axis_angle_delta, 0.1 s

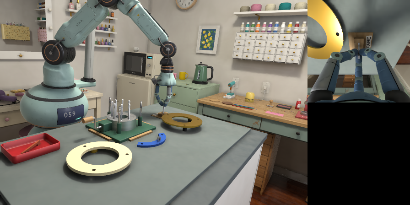R 468 261 79, 0 1 -100, -86 51 0, 4, tips 0 -10 146, 9 5 147, -8 5 147. Base. Camera 1036 -553 334, -59 76 -25, 78 63 7

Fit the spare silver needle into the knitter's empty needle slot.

position: 0.0 0.0 0.6; gripper: 0.0; thumb: 0.0 0.3 -0.1; index: -0.5 -0.3 -0.3; middle: 0.3 -0.1 -0.2
base: 0.0 0.0 0.0
